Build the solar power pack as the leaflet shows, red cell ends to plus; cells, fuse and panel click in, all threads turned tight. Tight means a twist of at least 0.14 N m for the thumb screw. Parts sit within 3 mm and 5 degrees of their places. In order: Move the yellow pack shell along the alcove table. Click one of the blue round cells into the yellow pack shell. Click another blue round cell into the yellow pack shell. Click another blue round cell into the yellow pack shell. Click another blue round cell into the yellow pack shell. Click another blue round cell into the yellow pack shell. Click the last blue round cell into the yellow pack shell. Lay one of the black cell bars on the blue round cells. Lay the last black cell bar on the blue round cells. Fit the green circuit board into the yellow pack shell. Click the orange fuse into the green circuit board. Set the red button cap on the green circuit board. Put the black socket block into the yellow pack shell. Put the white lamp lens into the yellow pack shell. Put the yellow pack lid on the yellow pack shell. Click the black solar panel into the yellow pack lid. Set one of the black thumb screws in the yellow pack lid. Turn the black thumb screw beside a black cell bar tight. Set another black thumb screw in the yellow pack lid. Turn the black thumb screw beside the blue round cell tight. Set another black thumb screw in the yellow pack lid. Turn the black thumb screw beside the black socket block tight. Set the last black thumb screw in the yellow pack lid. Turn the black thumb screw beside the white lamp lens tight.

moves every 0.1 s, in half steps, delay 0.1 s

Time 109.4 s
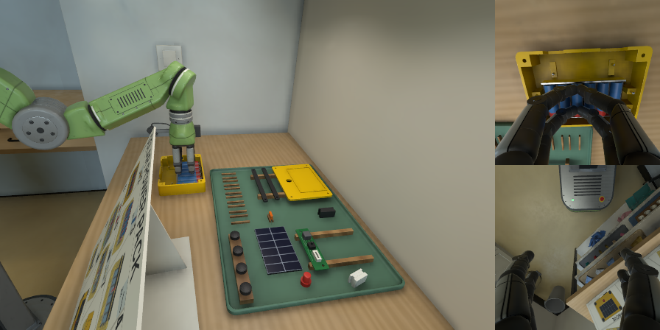C528 R386564285500600500555500584126t518426647i518574647m482574647r482426647e317529302 L459595425501600500485500599000t519505646i518493645m482495645r482506646e390552397

L500474502t500512500i500490501m500489501r500510500
L498454502t500511500i500490501m500489501r500511501
L496454499
L497462497t500502501m500497501r500504501
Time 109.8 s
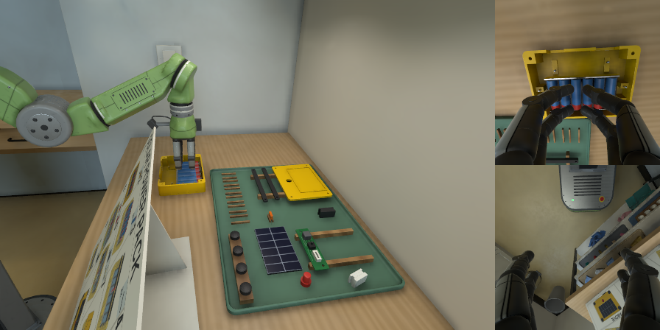C528 R387564286500600500555500584126t518426647i518574647m482574647r482426647e317529302 L459590426500600500486500599014t519516646i518485646m482485646r482515646e390551397

L497476497m500499500r500501500
L498486500
hold
hold
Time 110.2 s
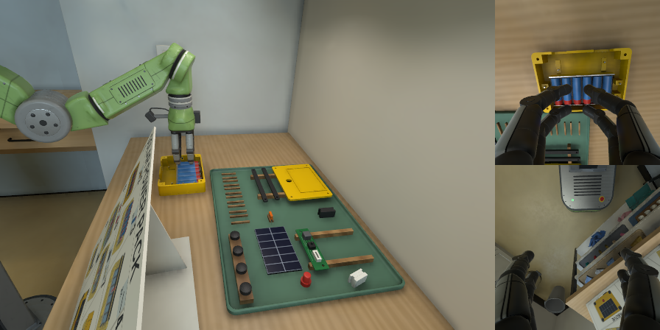C528 R387564285500600500555500584126t518426647i518574647m482574647r482426647e317529302 L459585425500600500486500599017t519517647i518484647m482483646r482517647e391548398

hold
hold
hold
hold
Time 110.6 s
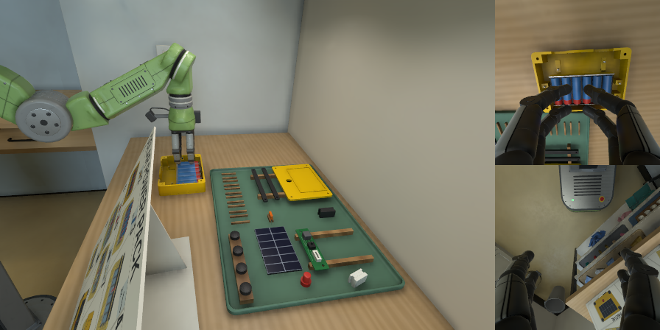C528 R387564285500600500555500584126t518426647i518574647m482574647r482426647e317529302 L459585425500600500486500599017t519516647i518484647m482483646r482517646e391548398

hold
B504502497
B514509489
B528517478
B538524470
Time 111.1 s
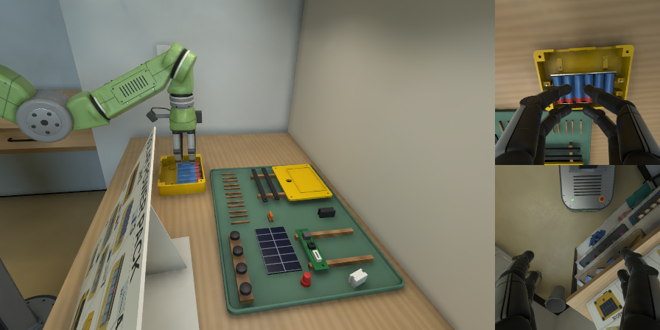C528 R387564285500600500555500583126t518426647i518574647m482574647r482426647e319529302 L460585424500600500487500599017t519516647i518484647m482483646r482517646e395548397

B541525468
B537522472
B525515481
L486490500
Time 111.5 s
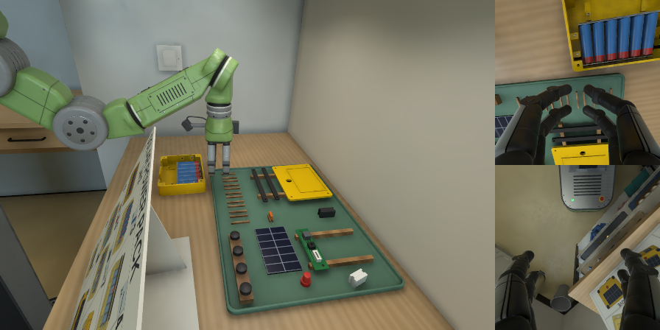C528 R402564278499600500563500578126t518426647i518574647m482574647r482426647e333529301 L488586410500600500496500600017t519516647i518483647m482483646r482517646e417548389

hold
hold
hold
hold
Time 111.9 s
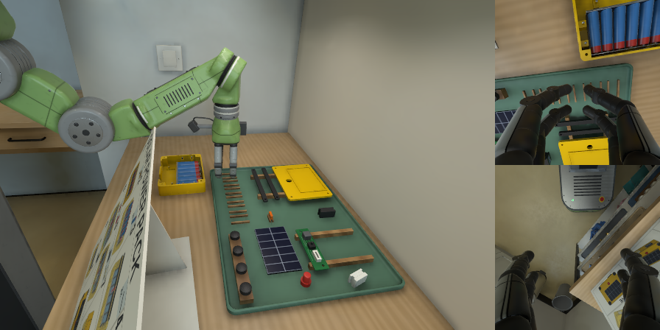C528 R401563277501600500564500577126t518426647i518574647m482574647r482426647e334529301 L488584408501600500497500600017t519516647i518483647m482483646r482517646e419548388

hold
hold
hold
hold
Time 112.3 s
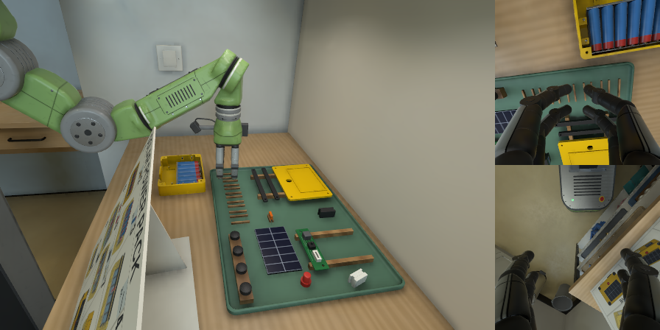C528 R403564277500600500564500577126t518426647i518574647m482574647r482426647e335529301 L490586408500600500497500600017t519516647i518483647m482483646r482517646e420548388

hold
L508500505502522500500
L525504511502546500500e521486506
Re500502500 L538504518502568498500e525480509
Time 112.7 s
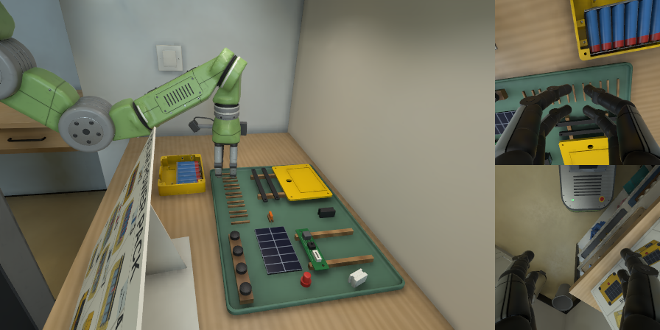C528 R402564277500600500564500577126t518426647i518574647m482574647r482426647e335529301 L490585408500600501503499600017t519516647i518483647m482483646r482517646e420548388

L542504523504582498500
L542504525504588496500
L542502525505590494500
L542502525503590494500
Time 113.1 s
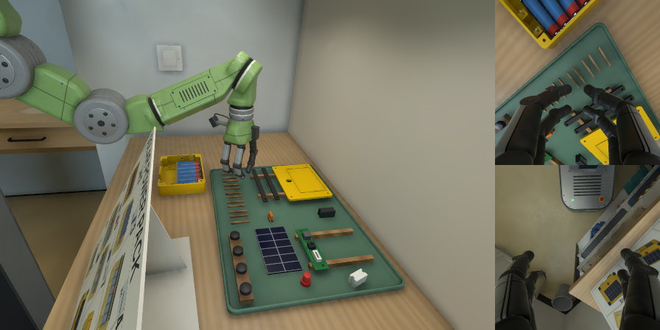C528 R403564277500600500564500577126t518426647i518574647m482574647r482426647e335529301 L499587413501600502556498583017t519516647i518483647m482483646r482517646e427544390

L542504523503586494500
L536504520503572494500
L526502517503556494500
L515500510500538496500
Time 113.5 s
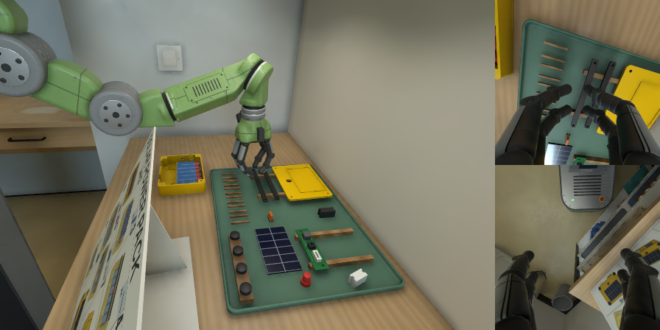C528 R402564277500600500564500577126t518426647i518574647m482574647r482426647e335529301 L508588418505600502593495536017t519516647i518483647m482483646r482517646e433540393

L506498505500522498500
L502496502500510498500
hold
hold
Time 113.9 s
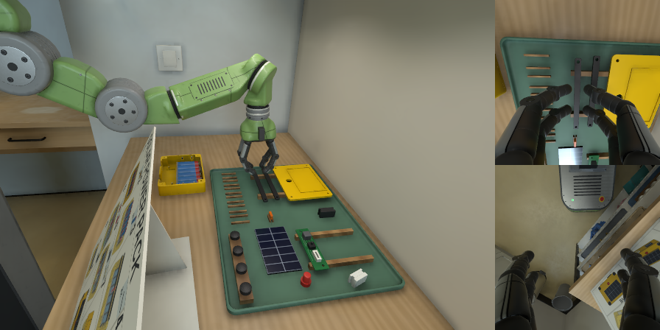C528 R402564277500600500564500577126t518426647i518574647m482574647r482426647e335529301 L511588419507600501598493518017t519516647i518483647m482483646r482517646e435539395

hold
hold
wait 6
L500510500
L500524498
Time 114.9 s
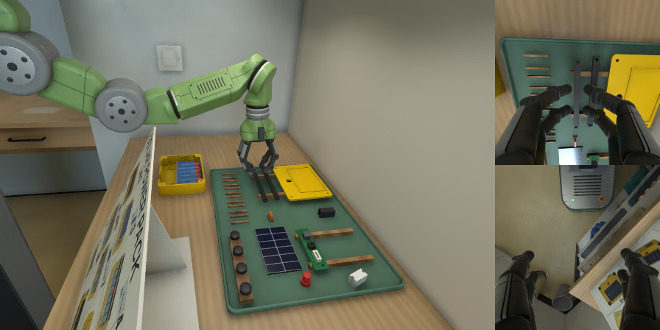C528 R402564277500600500564500577126t518426647i518574647m482574647r482426647e335529301 L511589419507600501598493518017t519516647i518483647m482483646r482517646e435539395

L498534498
L498536500502502498500
L498528500
L498518500
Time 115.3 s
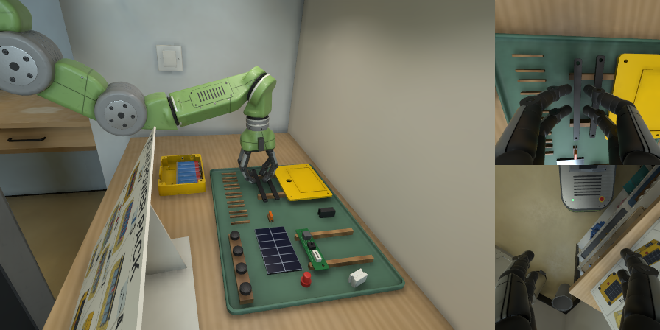C528 R402564277500600500564500577126t518426647i518574647m482574647r482426647e335529301 L511596419507600501598493517017t519516647i518483647m482483646r482517646e434541394

hold
L498500500
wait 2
Lt500494500i500505500m500505500r500495500
hold
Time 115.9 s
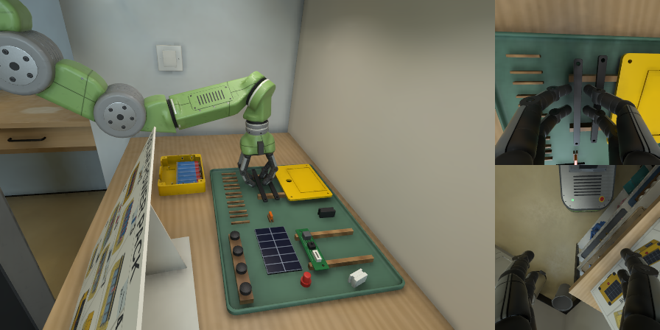C528 R402564277500600500564500577126t518426647i518574647m482574647r482426647e335529301 L511598419507600502598493517017t519516647i518483647m482483646r482517646e434542394

Lt500494500i500505500r500495500
Lt500499500i500501500m500505500r500495500
Lt500496499i500504499m500503499r500497499
Lt500493497i500510496m500508497r500492497
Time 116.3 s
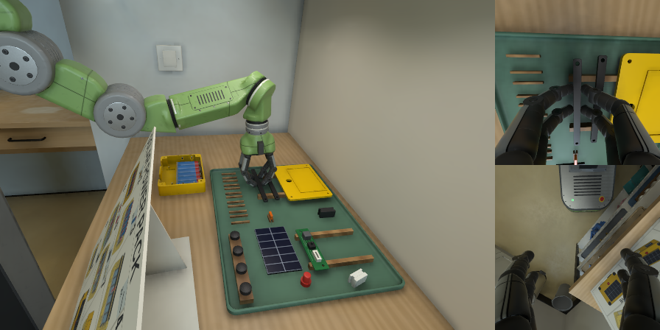C528 R402564277500600500564500577126t518426647i518574647m482574647r482426647e335529301 L511598419507600502598492517010t519512648i518486647m482487647r482512647e434542394

Lt500490495i500515494m500513494r500488494
Lt500490495i500515493m500514494r500487494
L498494500m500513494
L498488500
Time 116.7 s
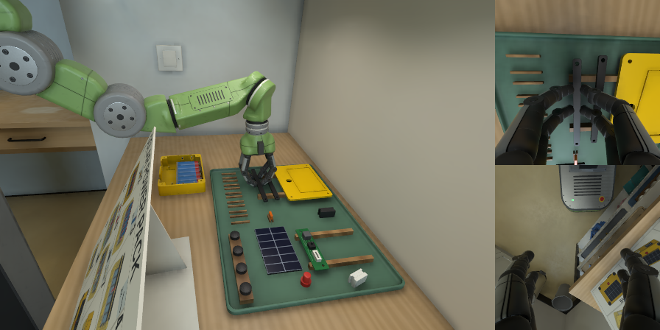C528 R402564277500600500564500577126t518426647i518574647m482574647r482426647e335529301 L511598419507600502598493517007t519510646i518487647m482488646r482511646e434542394

L498474500i500514494
L496458500
L483450504500500502500
L461452510
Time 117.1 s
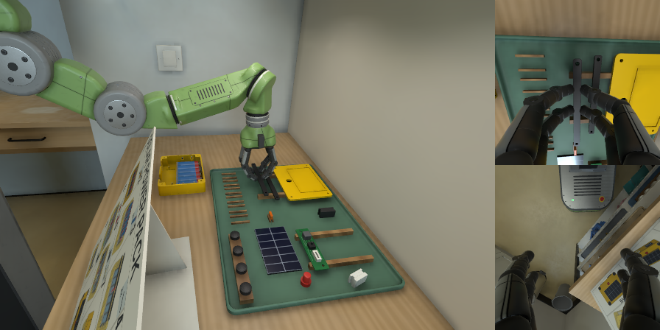C528 R402564277500600500564500577126t518426647i518574647m482574647r482426647e335529301 L511592419508600502598492517007t519510647i518488646m482488646r482511646e434541394

L434462519498498504500
L406474528498496504500
L392486532499496506500
L388496534499498506500
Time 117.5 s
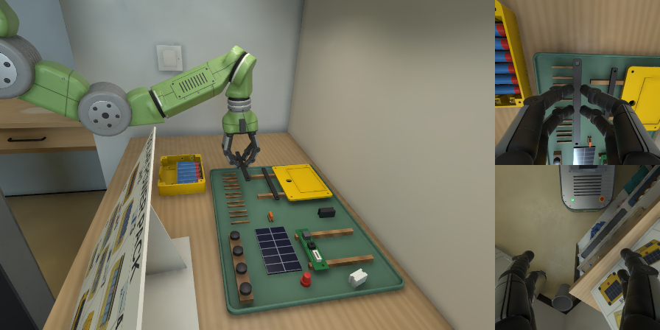C528 R402564277500600500564500577126t518426647i518574647m482574647r482426647e335529301 L496585424506600501598494518007t519510647i518488646m482488646r482511646e426541394

L388506534499498506500
L388518532499498508500
L400522527499498508500
L419520523499498506500
